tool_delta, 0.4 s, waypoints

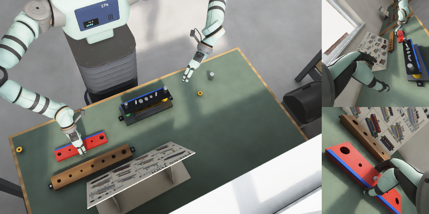R -315 1216 398, 0 100 0, 41 0 -91, 54, tips 13 5 104, 20 71 105, 5 72 105. L 161 965 642, -13 99 -11, 46 16 88, 69, tips 13 2 105, 20 -80 105, 5 -81 105. Base. Camera 1229, 4 89 45, 100 -4 0

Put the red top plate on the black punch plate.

R500500499500500500480t506556476i497468492m499470490 L500500500500500500501t500501500i500499500m500500500 B500500500
